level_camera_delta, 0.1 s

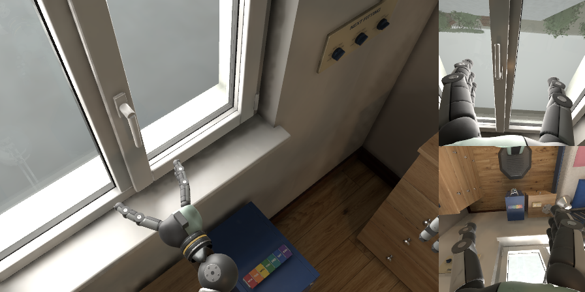R 403 620 273, 0 100 0, -78 0 -63, 126, tips 0 -75 145, 23 74 147, 0 74 147, -23 74 147. L -142 801 416, -62 1 79, -79 -1 -62, 126, tips 0 76 145, 23 -73 147, 0 -74 146, -23 -74 147. Camera 2208, 0 83 55, 100 -1 0

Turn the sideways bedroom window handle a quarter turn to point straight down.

done
